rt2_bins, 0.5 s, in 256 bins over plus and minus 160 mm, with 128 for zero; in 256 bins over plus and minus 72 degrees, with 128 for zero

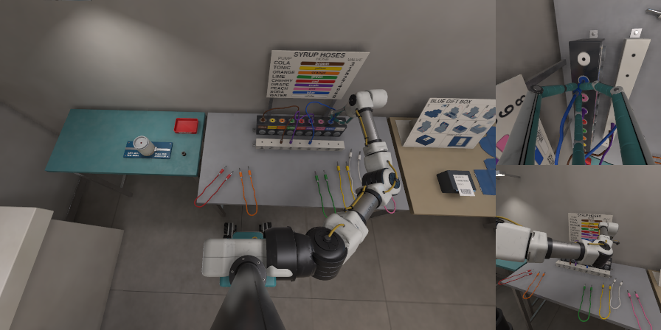R 716 -490 157, 33 17 -93, -82 54 -19, 9, tips 0 -9 198, 7 5 199, -14 8 199. Base. Head 0 68. Camera 34 -11 1144, 37 1 -93, 0 -100 -1

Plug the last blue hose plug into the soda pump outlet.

0 127 128 117 128 128 128 236 128 131 126 124 125 125 133 125 125 128 128 128 128 128
